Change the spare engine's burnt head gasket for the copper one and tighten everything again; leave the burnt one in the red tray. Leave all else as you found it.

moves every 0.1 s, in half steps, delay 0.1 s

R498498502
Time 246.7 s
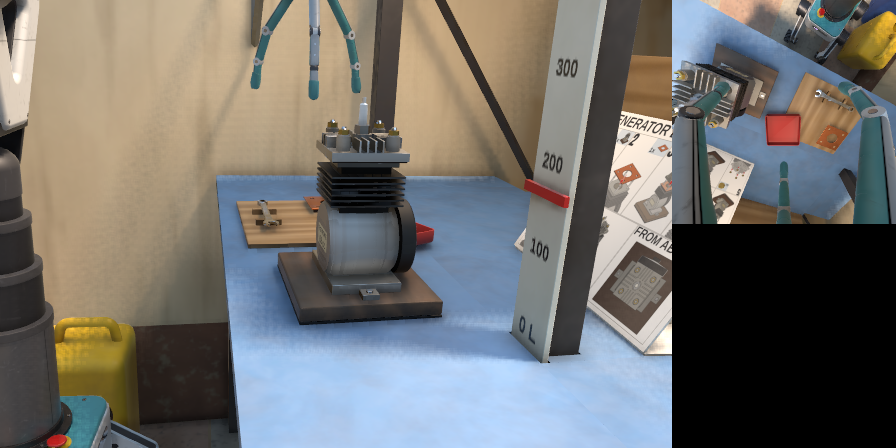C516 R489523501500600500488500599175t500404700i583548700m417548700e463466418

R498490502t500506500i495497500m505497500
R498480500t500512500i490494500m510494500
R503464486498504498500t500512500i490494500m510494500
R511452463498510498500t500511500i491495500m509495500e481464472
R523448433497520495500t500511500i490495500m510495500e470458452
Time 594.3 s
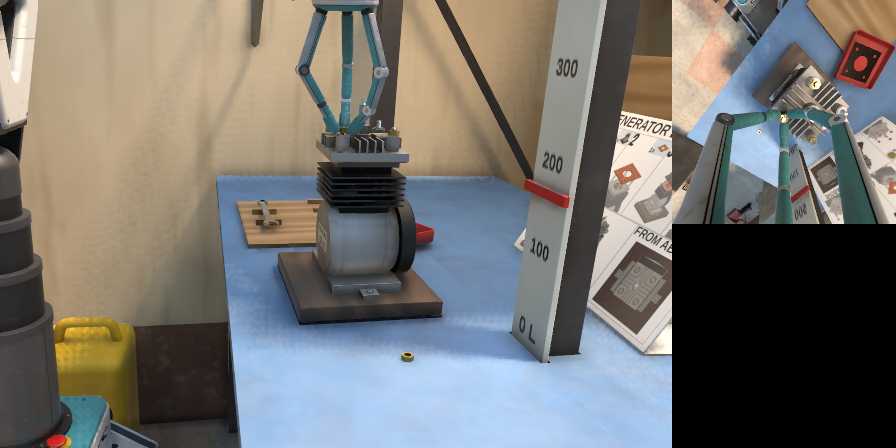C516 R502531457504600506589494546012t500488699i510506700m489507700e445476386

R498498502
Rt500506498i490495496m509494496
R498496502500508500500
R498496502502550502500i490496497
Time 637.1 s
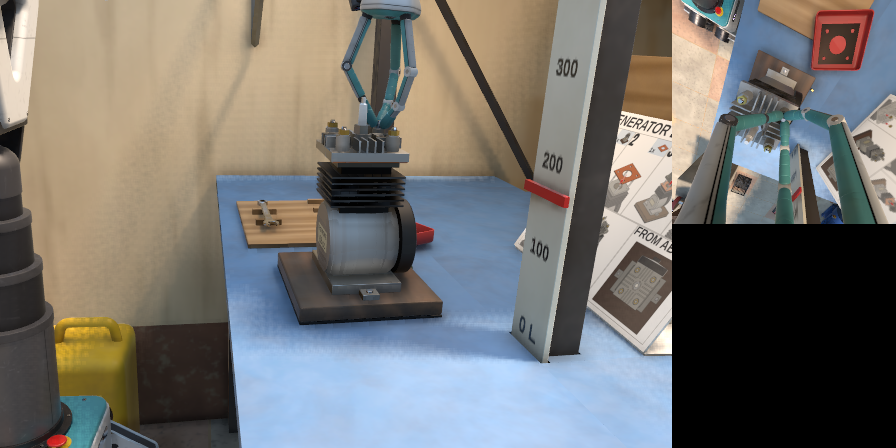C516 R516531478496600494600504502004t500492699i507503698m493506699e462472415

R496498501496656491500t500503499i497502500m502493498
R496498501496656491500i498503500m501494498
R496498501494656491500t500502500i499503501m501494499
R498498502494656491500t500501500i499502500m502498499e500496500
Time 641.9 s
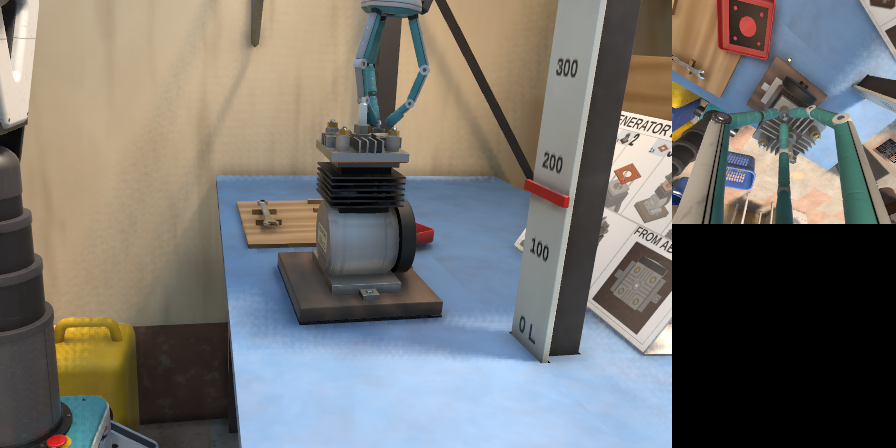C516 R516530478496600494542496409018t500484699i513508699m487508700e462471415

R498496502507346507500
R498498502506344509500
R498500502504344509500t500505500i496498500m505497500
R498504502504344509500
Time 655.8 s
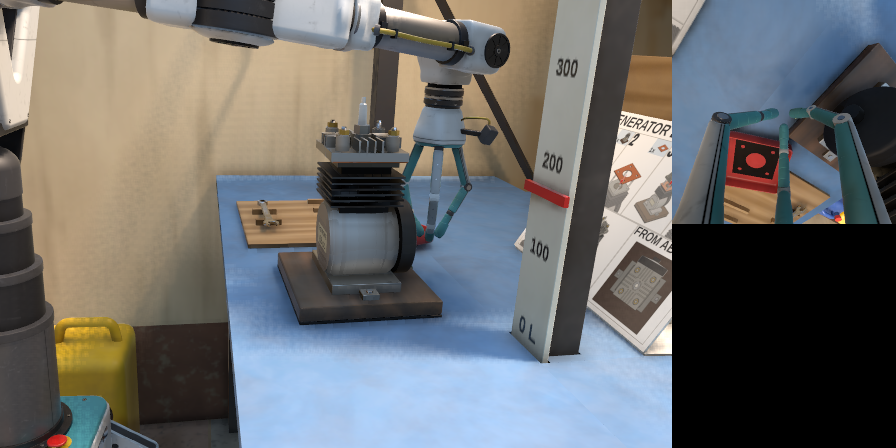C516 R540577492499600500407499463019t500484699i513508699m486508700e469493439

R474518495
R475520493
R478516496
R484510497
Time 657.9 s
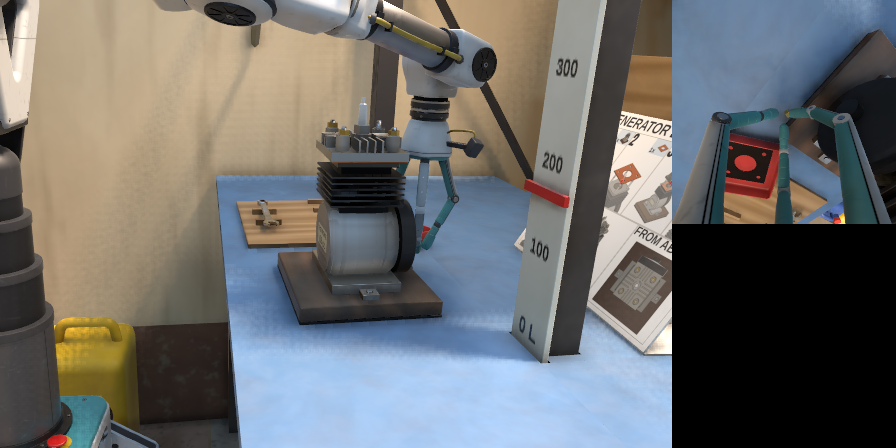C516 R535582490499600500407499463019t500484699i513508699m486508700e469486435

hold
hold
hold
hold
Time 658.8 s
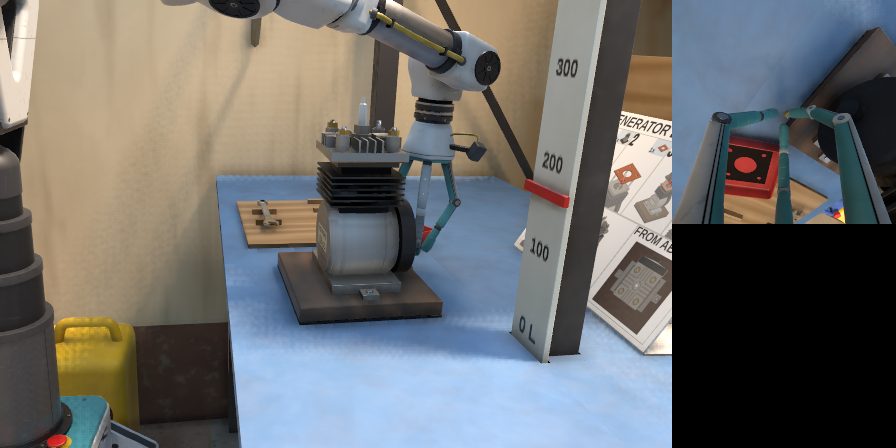C516 R536583490495600499406494466019t500484699i513508699m486508700e469485441

R495518503495510515500
R494508501
hold
hold
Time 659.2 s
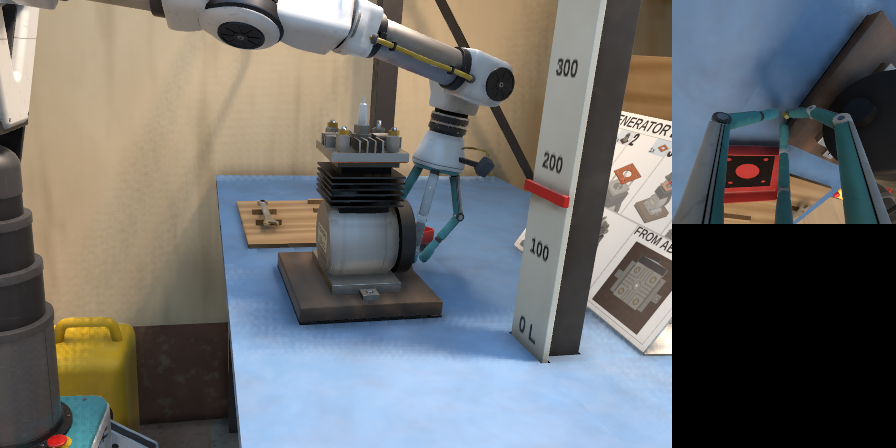C516 R535587491483599496405483473019t500484699i513508699m486508700e469493452

hold
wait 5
R496500501
R496504501
R496508501
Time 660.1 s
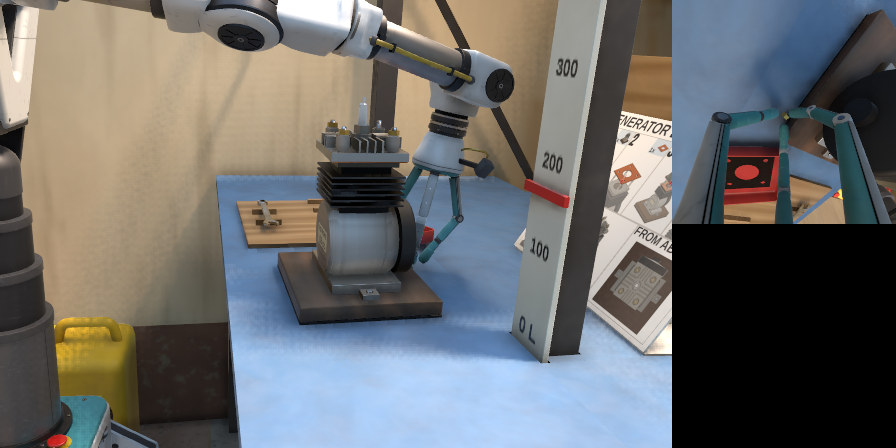C516 R535587490483598496405483473019t500484699i513508699m486508700e469493453

R498510502
R496510501
R496508501
hold
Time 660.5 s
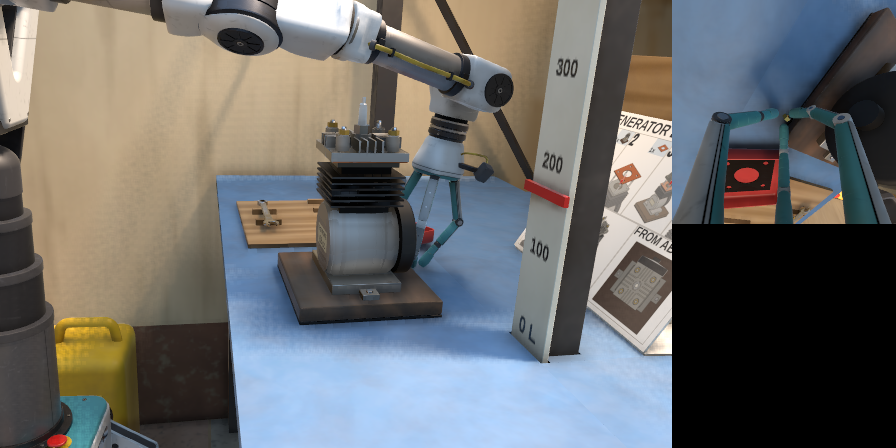C516 R535589491483598496405483473019t500484699i513508699m486508700e469495454

R496502499
hold
hold
Rt500504500i497498500m505497499
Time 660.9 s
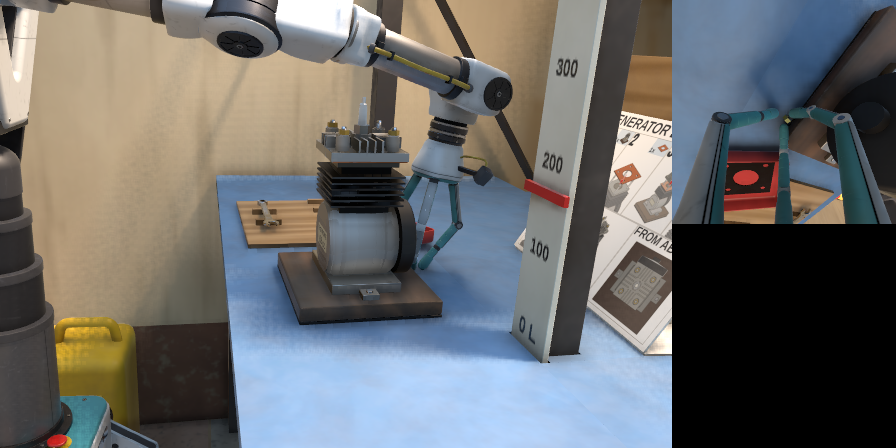C516 R535590490483598496405483473019t500484699i513508699m486508700e469495454

R494498501
Rt500504500i497498500m505497499
Rt500504500i497498500m503499500
Rt500502499i497498499m503498499
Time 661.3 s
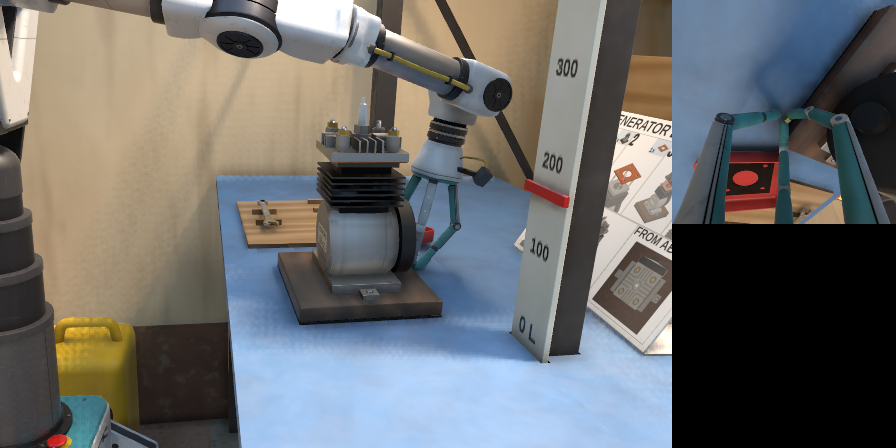C516 R535591490483598496405483473011t500488699i511506699m490505699e469495453

Rt500501500i499500500m501500500
Rt500501499i498499499m502499499
Rt500502500m503499499
hold
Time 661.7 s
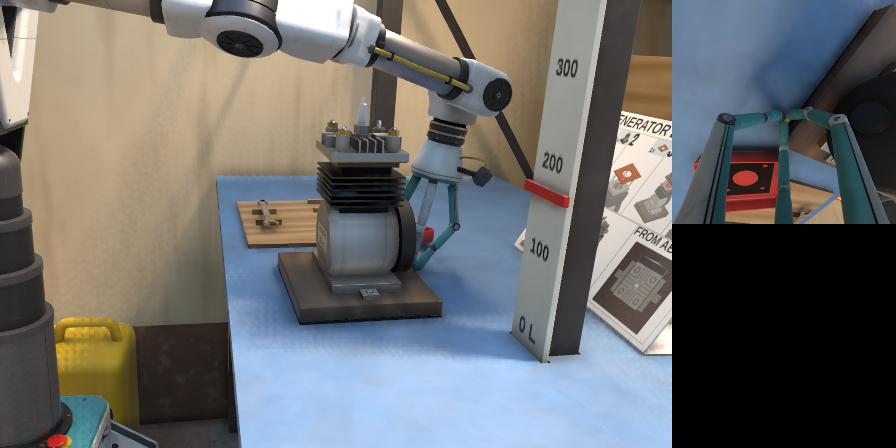C516 R535590490483598496405483473007t500491698i509505699m492504699e469495453

hold
Ri498499500
hold
R500494502500500498500
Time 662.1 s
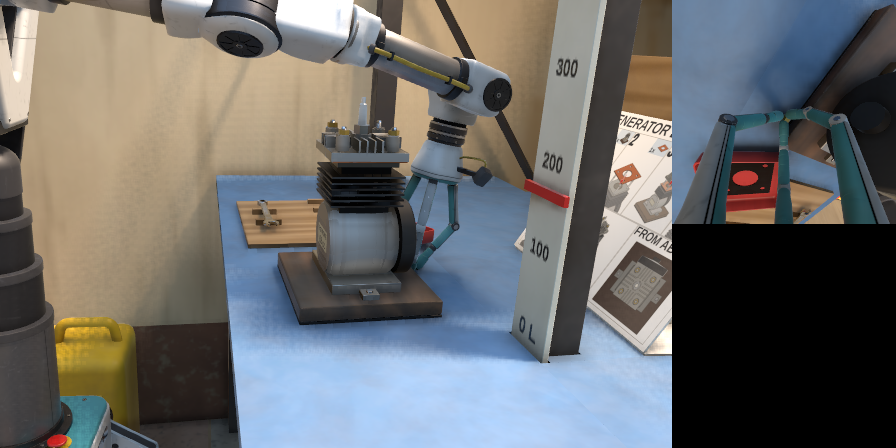C516 R535590490483598496405483473005t500492699i509504699m492504699e469495453

R504494503
R507492505501500494500
R511494508501500492500
R517492509502500488500
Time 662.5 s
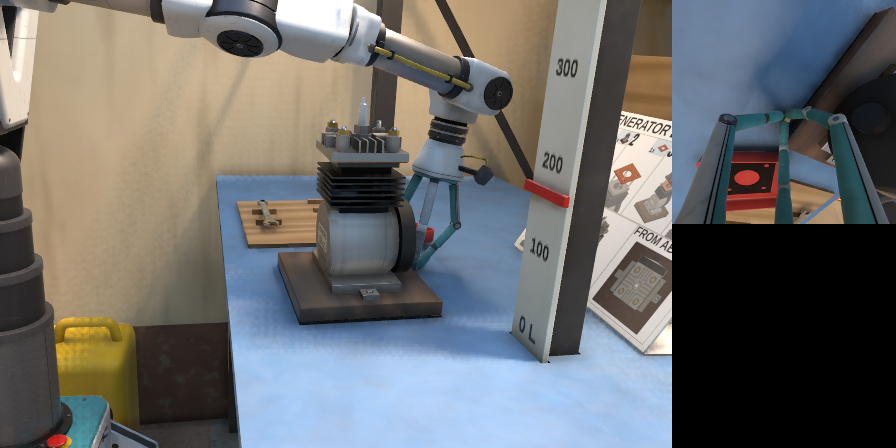C516 R535590491484599496405484473005t500492699i509504699m492504699e469495454

R519494510505500487500
R518496511505500485500
R517498509505500483500
R515498509503500484500
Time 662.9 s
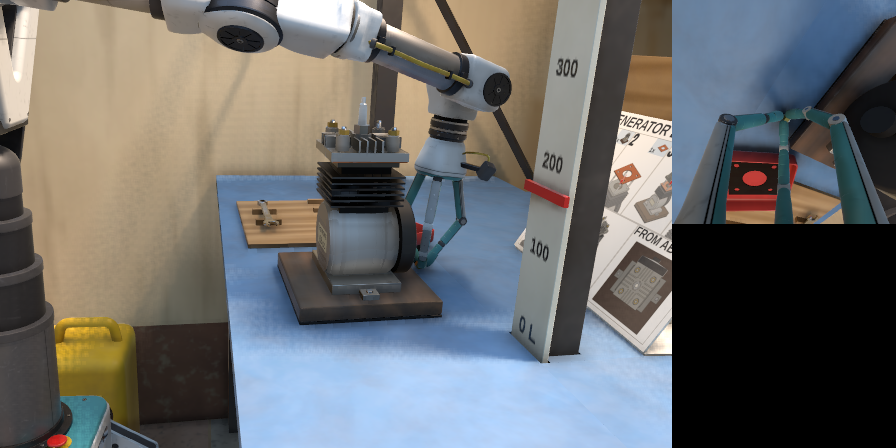C516 R539590492491600498404491472005t500492699i509504699m492504699e469494452

R511498508503500486500
R507498507502500490500
Rt500499500i498501499m501500499
R500498502t500495501i502503500m497502500
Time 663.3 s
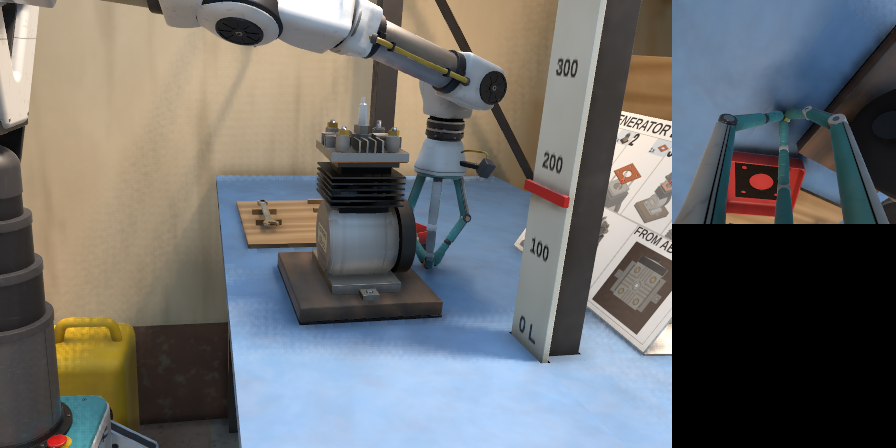C516 R542590494499600500404499472005t500492699i509504699m492504699e470491448

Rt500490501i506505501m493505501
R498498502t500490501i507505501m492505501
hold
hold
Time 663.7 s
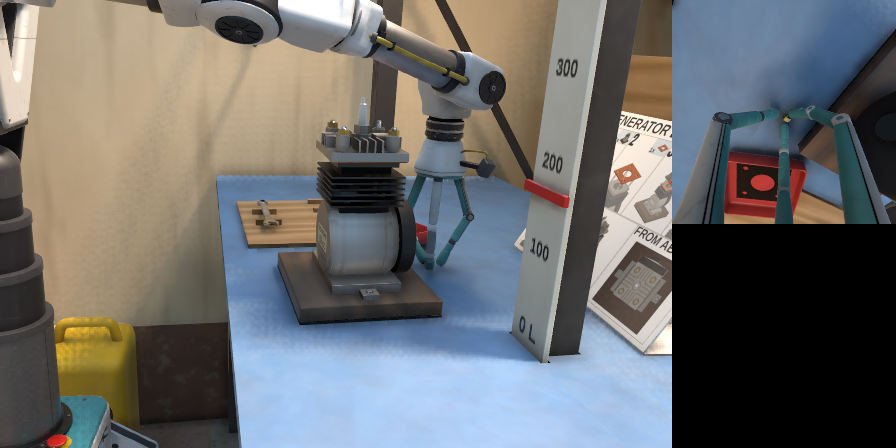C516 R543590494500600500404500472020t500483700i514508700m486508699e470491448

hold
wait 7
R499496504
R501494506
R502494509
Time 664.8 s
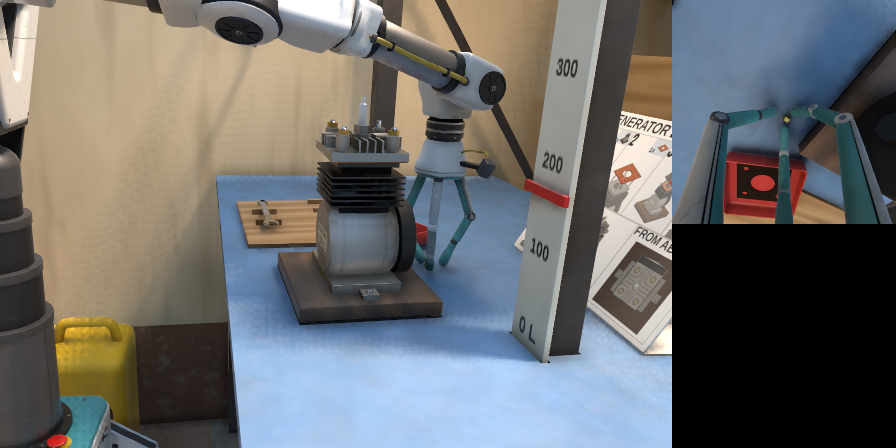C516 R543590494500600500404500472026t500481700i516510700m483510700e470491448

R504492509
R502494509
R498494510500500498500
R496496511
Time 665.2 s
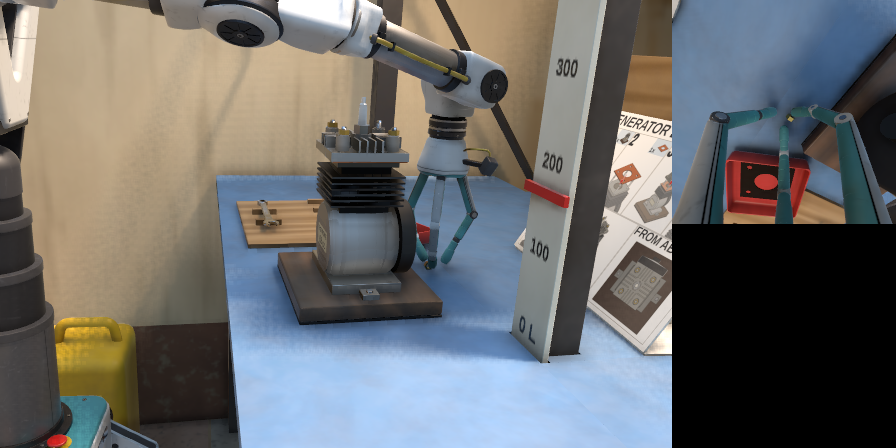C516 R544589495500600500404500472026t500481700i516510700m483510700e470492450

R494496509
R495498507
R494498509
hold
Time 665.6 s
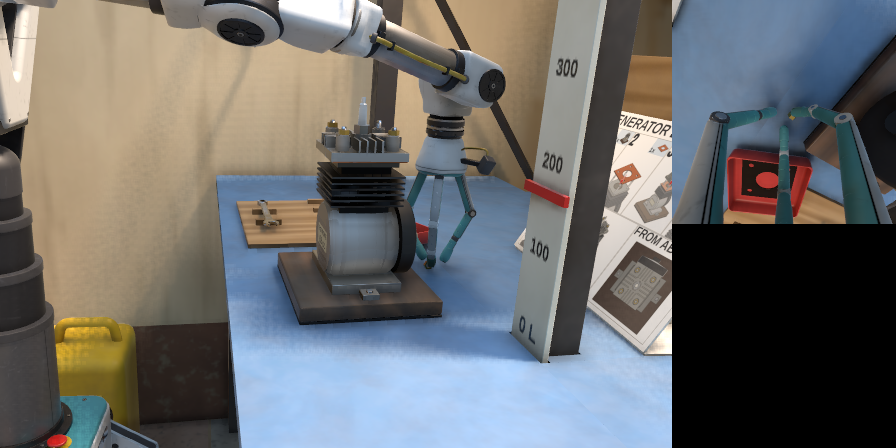C516 R544589496500600500404500472026t500481700i516510700m483510700e470492451

R495496507
R495494505
R495490505t500503500i497498500m502498500
R492482501t500504499i496497499m504498499
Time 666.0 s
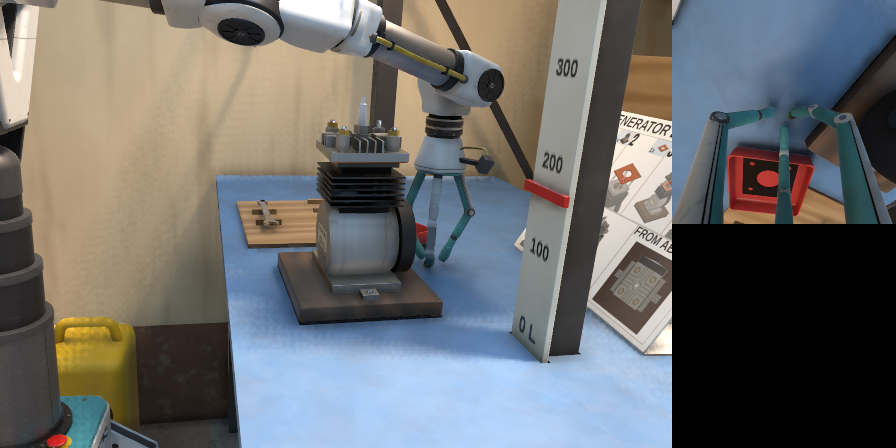C516 R543589497500600500404500472026t500481700i516510700m483510700e470492451

R487476494t500504499i496497499m504498499
R486476489m501499499
R484480489t500500501i501501500m500500501
hold
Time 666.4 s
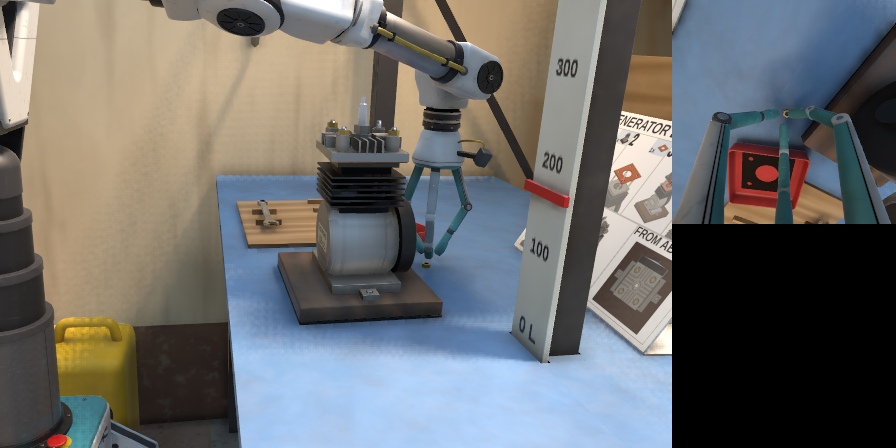C516 R542586496501600500404501472017t500485699i512507699m487507699e470489448

hold
hold
hold
hold
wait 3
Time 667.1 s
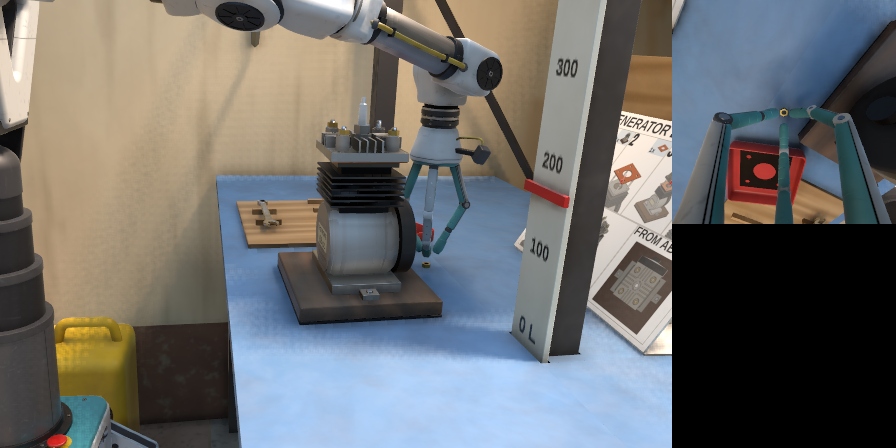C516 R541585496500600500404500472019t500484700i514508699m486508700e470487446

hold
R498500502500492500500
R498504502500478500500
R498508502500464500500
R498510500500454500500
R498510500500452500500
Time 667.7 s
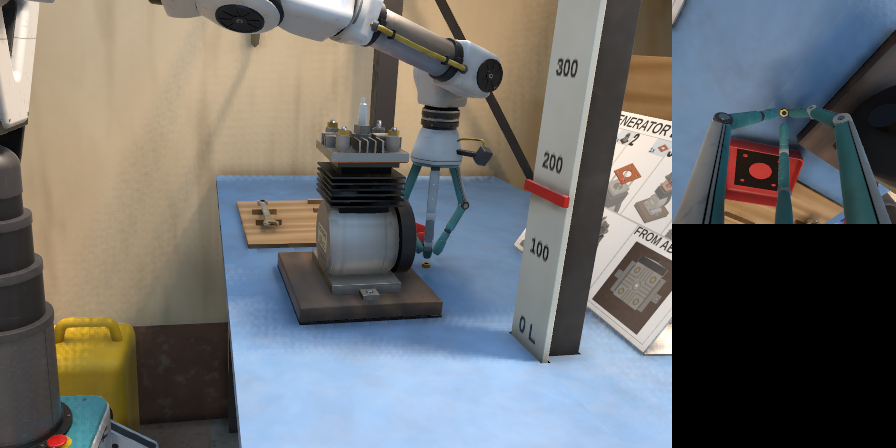C516 R541586496500600500407500463019t500484700i514508699m486508700e470488446

R498510500498450500500
R498510502498460500500
R498510502500474500500
R498508502500488500500
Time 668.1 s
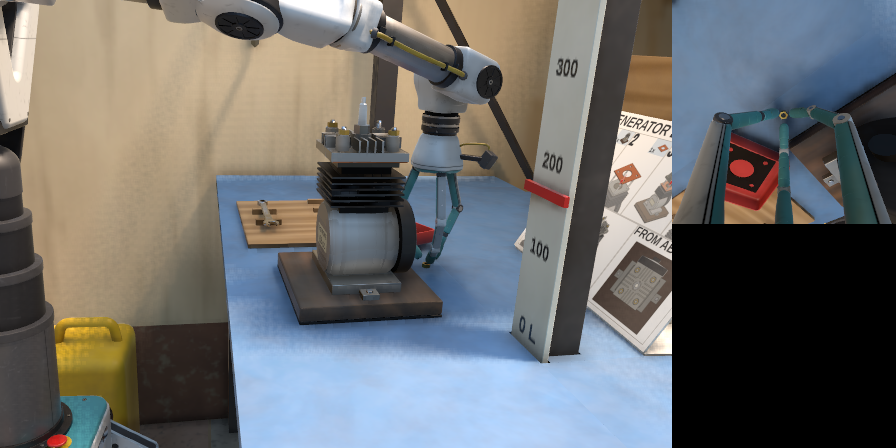C516 R541588496500600500420500440019t500484700i514508699m486508700e470490447

R498506502
R496504501
R496504501
hold
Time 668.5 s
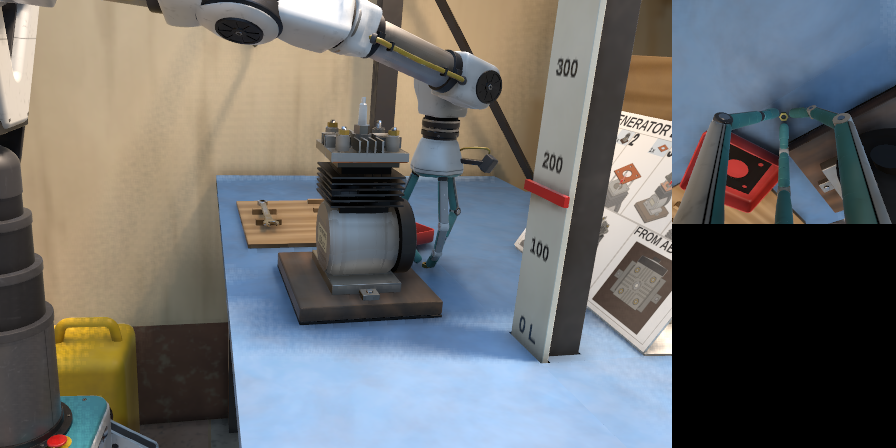C516 R541590496500600500423500436019t500484700i514508699m486508700e470491448

R498502502
R498502502
hold
R498502502
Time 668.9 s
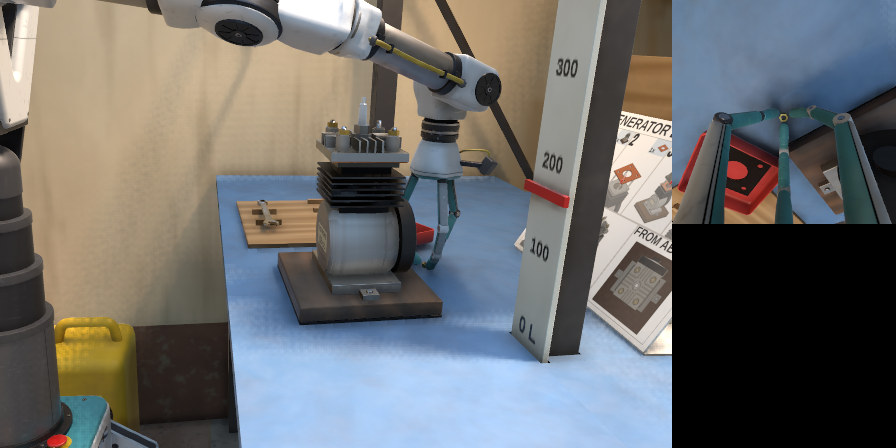C516 R541591496500600500423500436019t500484700i514508699m486508700e470492448

hold
R498502502
Rt500499499
R498498502
Rm499500500
hold
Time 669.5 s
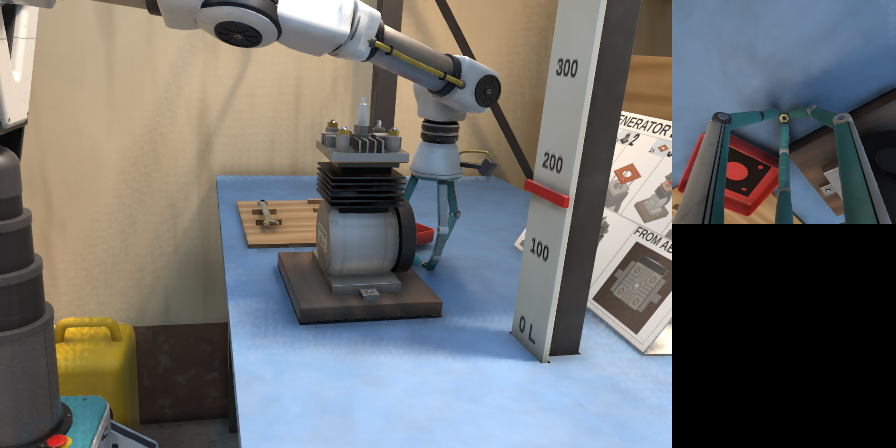C516 R541591496500600500423500436019t500484699i514508699m487508700e470492448

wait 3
Rm500499500
R496496499t500504500i496498500m504497500
hold
Ri496498500m504498500
Rt500504500i497498500m503499500
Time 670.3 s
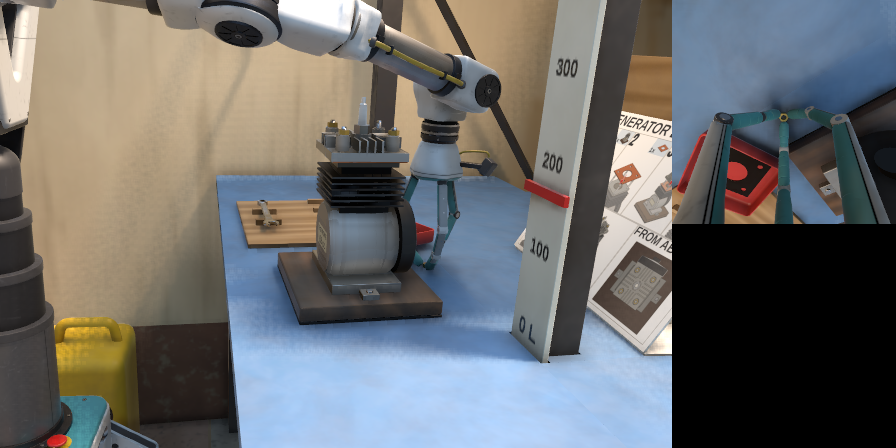C516 R541591496500600500423500436012t500487699i511507699m490506699e470492448

Rt500501500i498498499m503499499
hold
R498494502m502498499
R498490502i498500499
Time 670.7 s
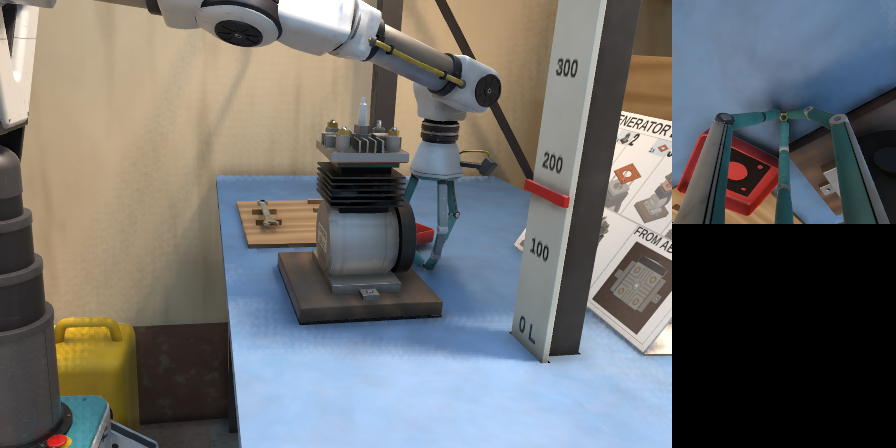C516 R541591496500600500423500436011t500487699i510506699m491506699e470492448

R498480502
R496472501
R496472501i499499500m502500499
Rt500501500i499499500m502500500
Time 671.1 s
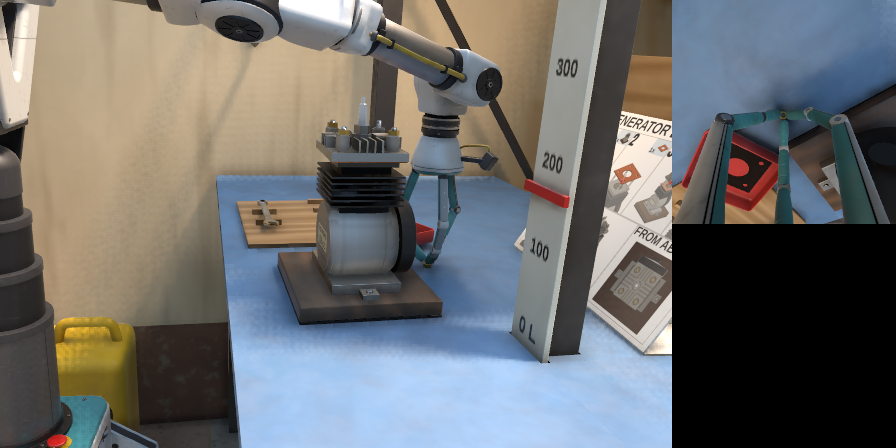C516 R541588496500600500423500436008t500488699i509506698m492504699e470491447

Rt500499500i502500501m499501501
Rt500501500i501500500m499500500
Ri499499500m501499500
Rm502499499
R498498502
R500500502t500498500i502501500m498501500
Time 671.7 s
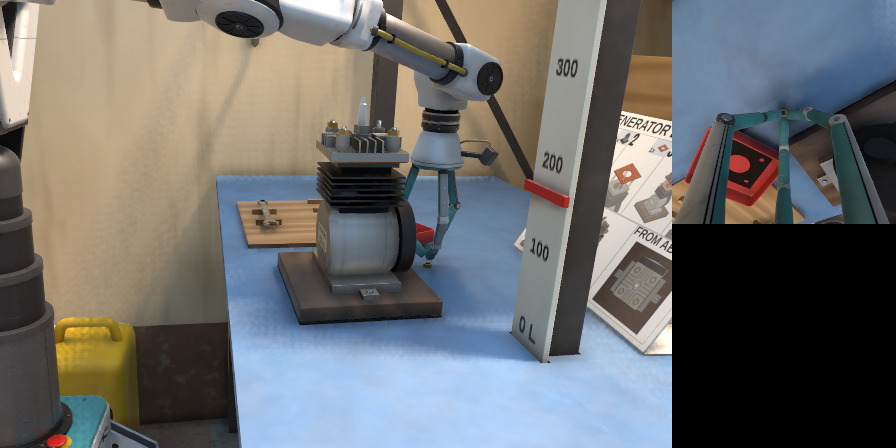C516 R541587496500600500423500436005t500489699i508504699m494504699e470489447

R502502502t500496501i505503501m494503501
Rt500495501i506503501m493504501
Rt500497500
Ri502501500
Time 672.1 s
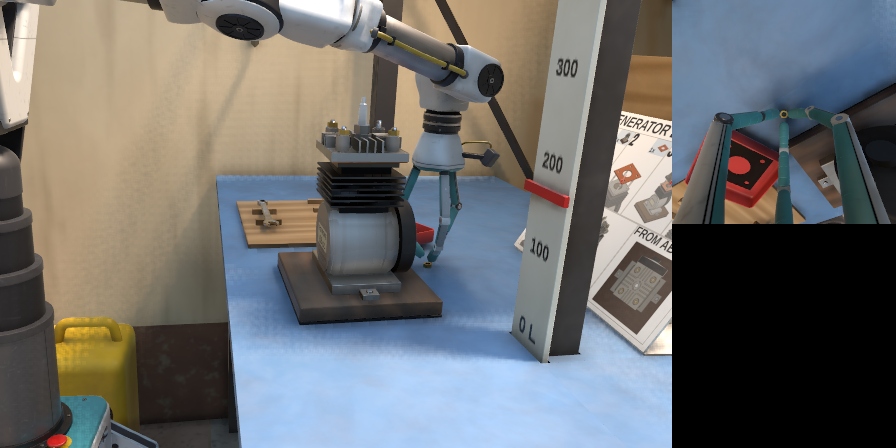C516 R542588496500600500423500436017t500485700i513507699m488507699e470490448

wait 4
R496500499
R498502500500502500500
R498506500500504500500
R498508502
R496508501500504500500
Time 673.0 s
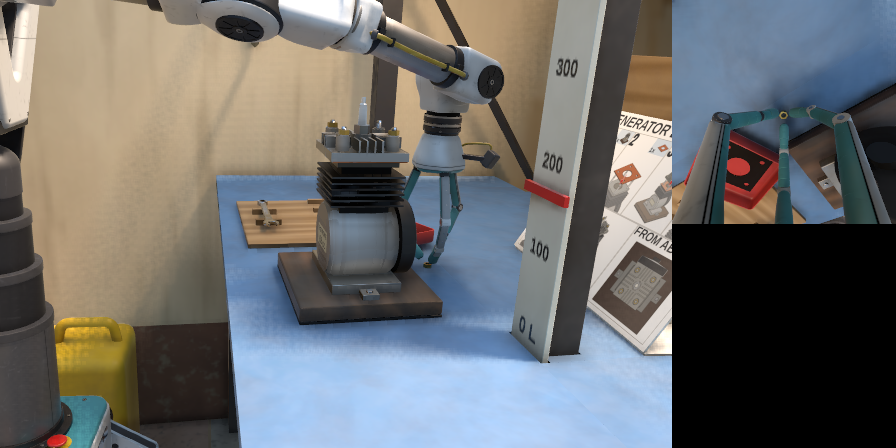C516 R542588496500600500423500437019t500484699i514508699m486508700e470491448

R496508501
R498506500
R498504502
R498502502
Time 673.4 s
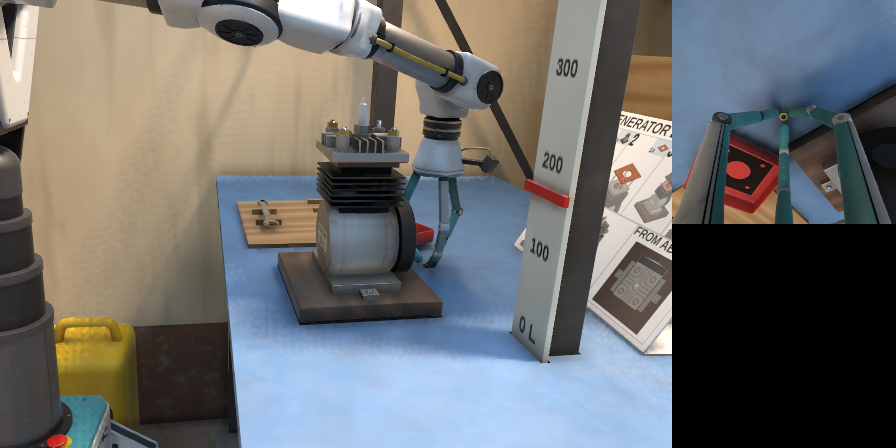C516 R542590496500600500422500438019t500484699i514508699m486508700e470492448

R498502502
hold
R496502499
hold
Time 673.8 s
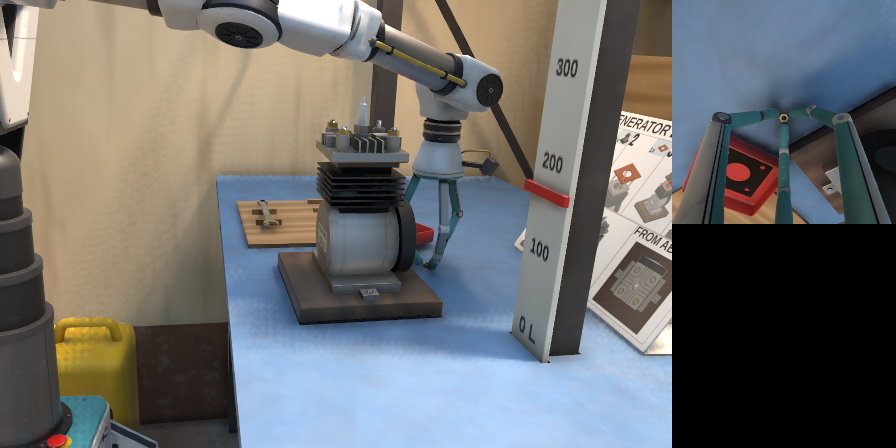C516 R542591496500600500422500438019t500484699i514508699m486508700e470493449

R496502499
R498502502
R498504502
R498498502
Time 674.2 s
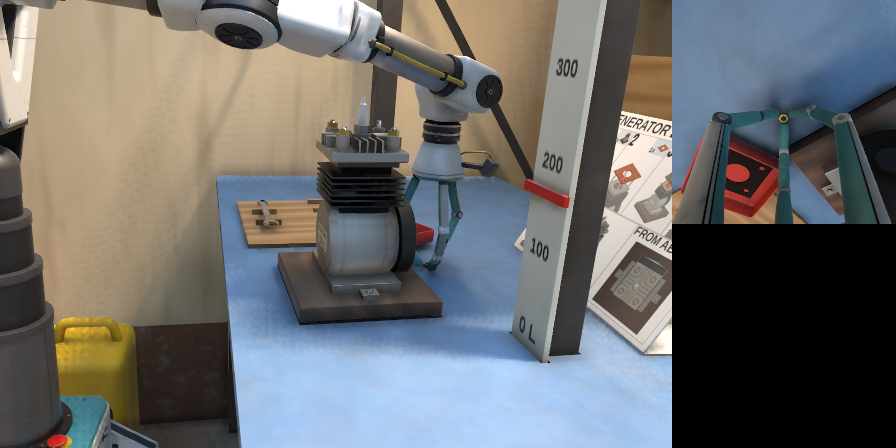C516 R542591496500600500422500438019t500484699i514508699m486508699e470493449

hold
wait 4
Rm500499500
Rt500504500i496498500m504497500
hold
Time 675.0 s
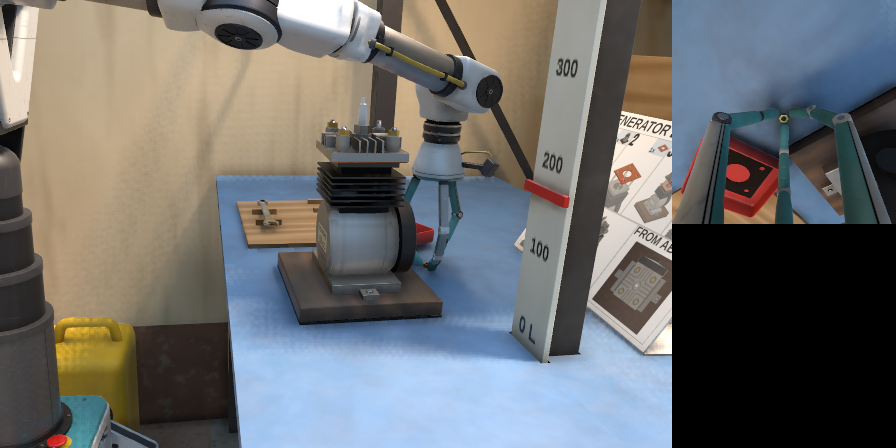C516 R542591496500600500422500438019t500484699i514508699m486508699e469493449

Rt500504500i496498500m504498500
Rt500501500i499499500
Rt500502499i498498499m503499499
Ri497498499m503498499
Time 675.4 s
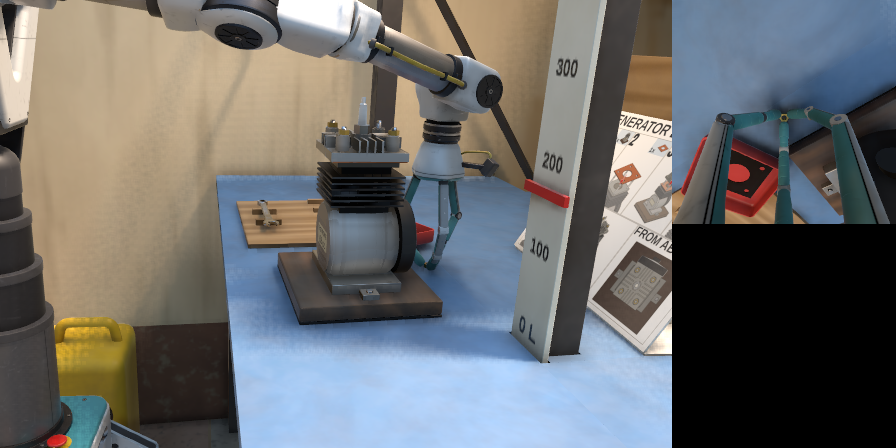C516 R542591496500600500422500438011t500488699i511506699m490506700e470493449

hold
Rt500502500
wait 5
R496498499
hold
hold
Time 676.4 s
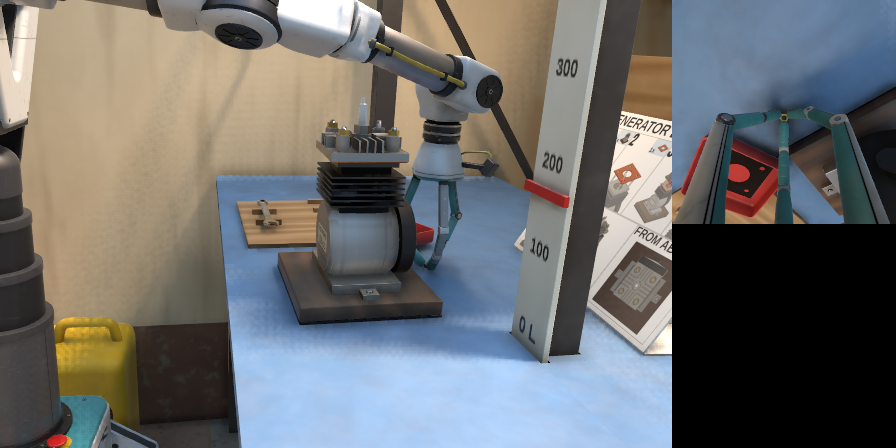C516 R542591496500600500422500438010t500489699i510506699m490506699e470493449

hold
R498494500
R498490502
R498484502
R498478502
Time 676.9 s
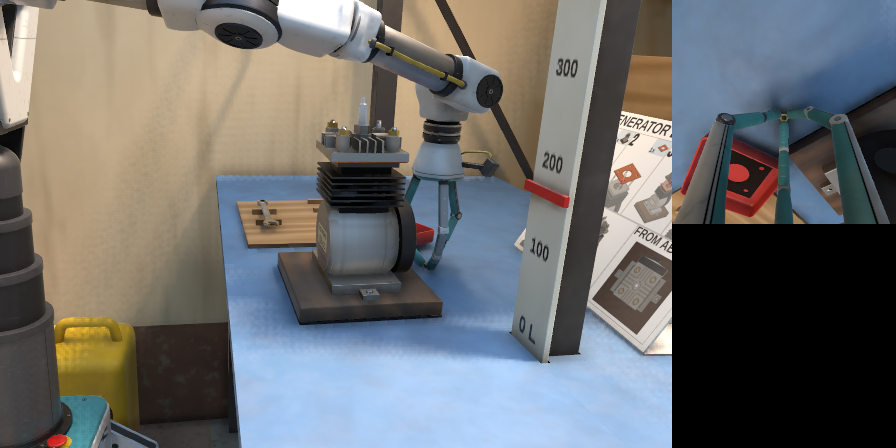C516 R542591495500600500422500438010t500489699i510506699m490505699e470493448

R498472502
R496478501
R496486501
hold
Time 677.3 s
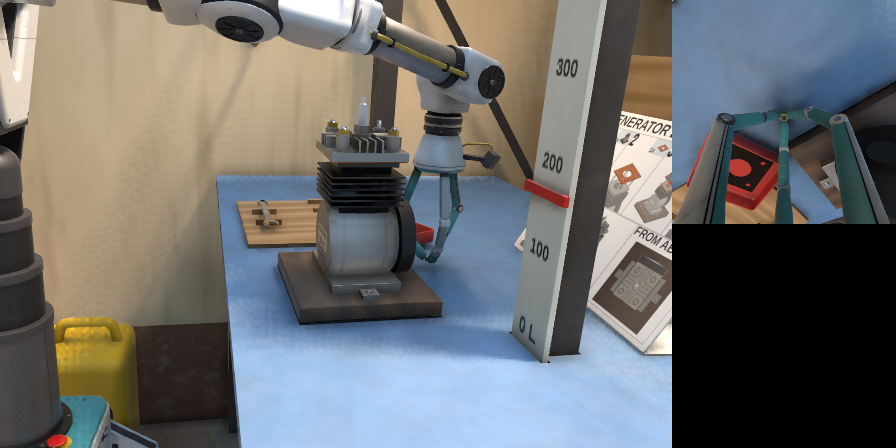C516 R542588495500600500422500438010t500489699i510506699m490505699e470490448

hold
hold
R498486502
R496470501500498500500
R496440501500492500500
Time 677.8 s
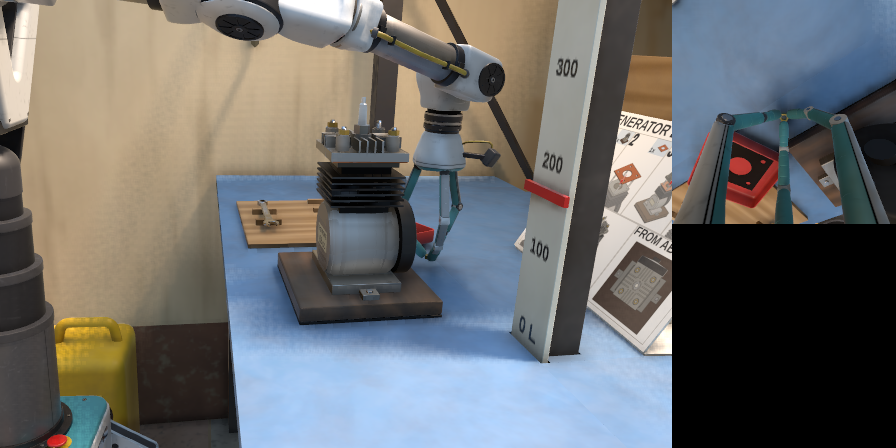C516 R542587495500600500422500438010t500489699i510506699m490505699e470490447

R496414501500478500500
R494388501500440500500
R494374499500402500500
R490366498500374500500
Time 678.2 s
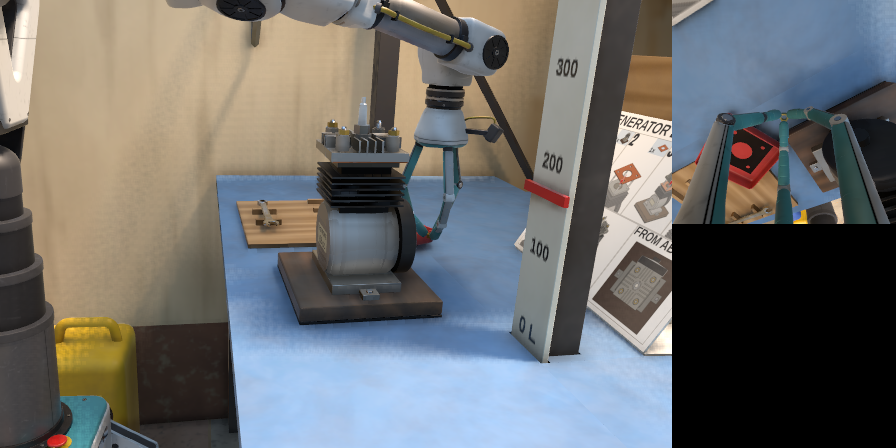C516 R542576495500600500430500429010t500489699i510506699m490505699e470483445

R487364495500360500500
R483362491500356500500
R482362489500354500500
R476362485498354500500
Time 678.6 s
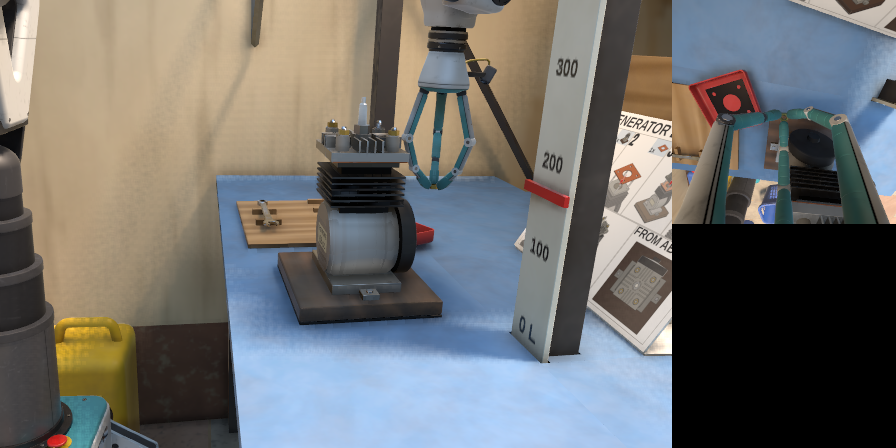C516 R540551494500600500506500400010t500489699i510506699m490505699e468470439

R471366482498354500500
R456374474498354500500i497500499e481438460
R442388463500354502500e474442440
R420410449500352502500
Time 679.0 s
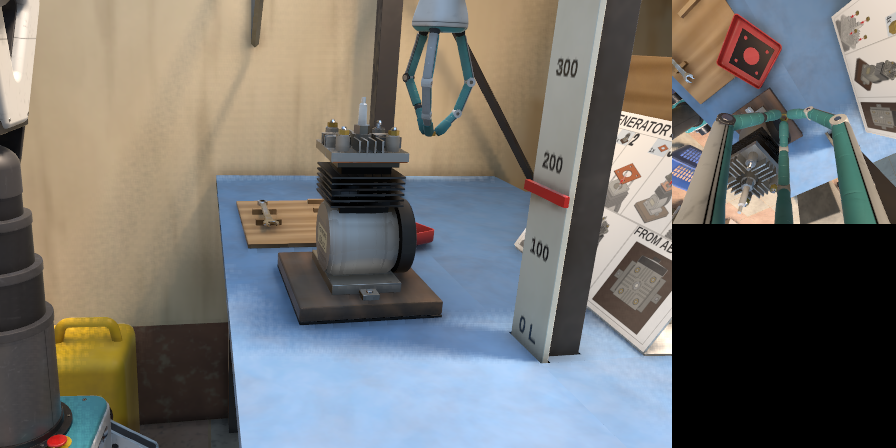C516 R537533492501600500570499429010t500489699i510506699m490505699e466462435

R407436440500356502500
R405470440500370502500
R414498448500392502500
R439520464500428502500i498498499
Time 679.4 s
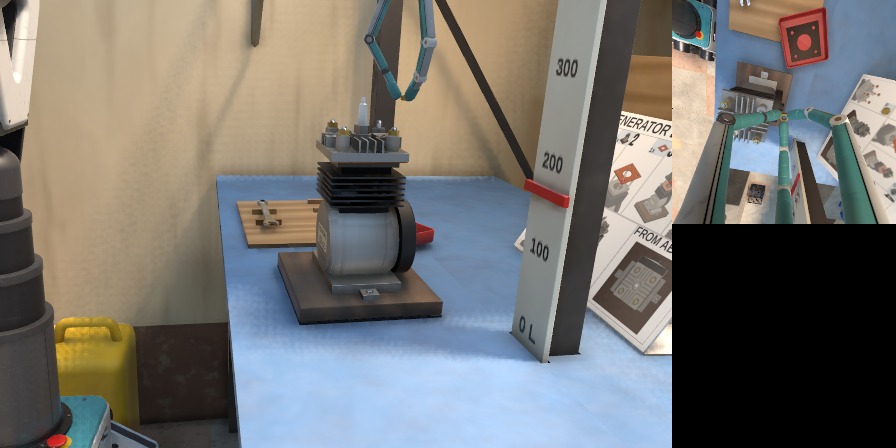C516 R523521483501600500600499501010t500489699i510507699m490505699e460455419

R467528482
R485522495
hold
hold
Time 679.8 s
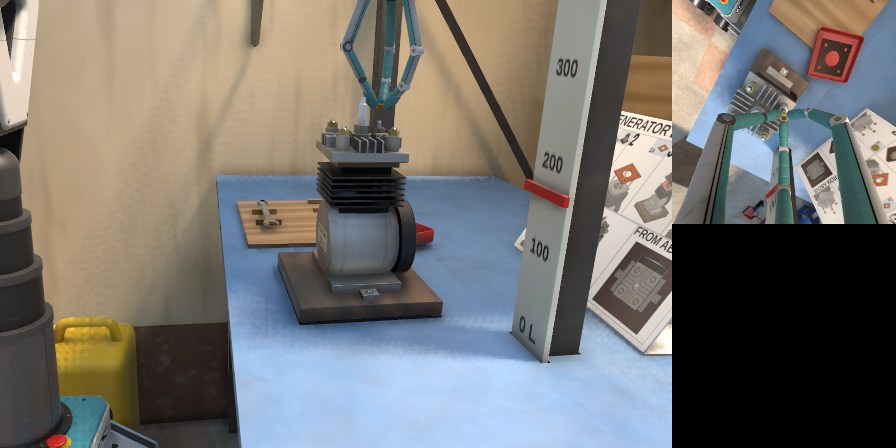C516 R516525478500600500595500532010t500489699i510506699m490505699e457458411

hold
hold
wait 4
R500502502498490500500
R500506502498480500500
